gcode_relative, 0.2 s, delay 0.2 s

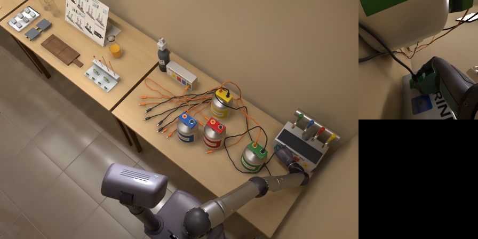R 727 -90 836, 59 42 -69, -2 86 51, 3, tips 17 34 124, 16 59 126, 7 45 63, -10 44 55, -22 42 51. Base. Camera -78 -83 2588, 31 29 -91, 63 -77 -4

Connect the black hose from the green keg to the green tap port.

G91 G1 X-2.9 Y-0.7 Z0.9 A0.0 B0.0 C0.0 S12.0
M100 (thumb) -0.7 -3.7 -0.2
M100 (index) -0.5 4.0 -0.6
M100 (middle) 0.0 -1.0 2.9
M100 (ring) 0.2 -0.8 2.9
M100 (little) -0.6 -0.4 1.8
